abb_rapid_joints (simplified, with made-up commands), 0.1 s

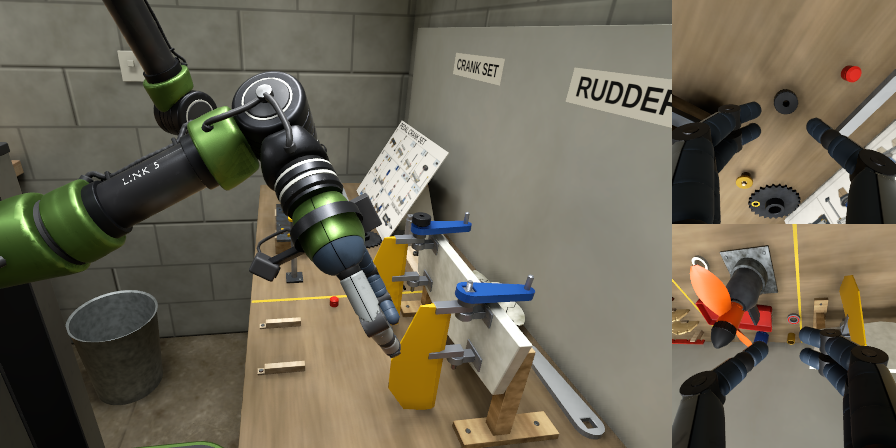R joints -10 -10 125 -53 -94 -83, 475 -277 271, 47 -16 -87, 6 99 -15, 29, tips 0 -24 146, 12 23 147, -12 22 147. L joints 46 17 66 15 -41 156, 487 614 76, 5 5 -100, 86 50 7, 43, tips 0 31 145, 12 -30 147, -12 -30 147. Torso joints 777. Base. Camera 376 -588 539, 13 89 -43, 99 -14 3
T_ROB_R: MoveAbsJ [-9.5,-10.0,125.1,-53.4,-94.0,-83.2], v10, fine, tool0;
T_ROB_R: g_MoveTo 29.4;
T_ROB_R: Set_thumb [0.0,-24.0,145.7];
T_ROB_R: Set_index [11.5,22.7,146.6];
T_ROB_R: Set_middle [-11.5,22.4,146.9];
T_ROB_L: MoveAbsJ [46.0,17.0,66.4,15.2,-41.4,156.1], v10, fine, tool0;
T_ROB_L: g_MoveTo 43.3;
T_ROB_L: Set_thumb [0.0,30.6,145.0];
T_ROB_L: Set_index [11.5,-29.8,147.0];
T_ROB_L: Set_middle [-11.5,-29.8,147.0];
Set_torso [777.3];
Set_base [0.0,0.0,0.0];

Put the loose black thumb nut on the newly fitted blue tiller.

T_ROB_R: MoveAbsJ [-9.5,-10.1,125.2,-53.4,-94.0,-83.2], v10, fine, tool0;
T_ROB_R: g_MoveTo 29.8;
T_ROB_R: Set_thumb [0.0,-23.5,145.2];
T_ROB_R: Set_index [11.5,22.4,146.5];
T_ROB_R: Set_middle [-11.5,22.8,146.8];
T_ROB_L: MoveAbsJ [45.9,24.0,51.3,15.6,-38.8,155.2], v800, fine, tool0;
T_ROB_L: Set_thumb [0.0,29.9,144.9];
T_ROB_L: Set_index [11.5,-29.2,146.4];
T_ROB_L: Set_middle [-11.5,-29.4,146.5];
Set_base [0.1,0.0,0.0];
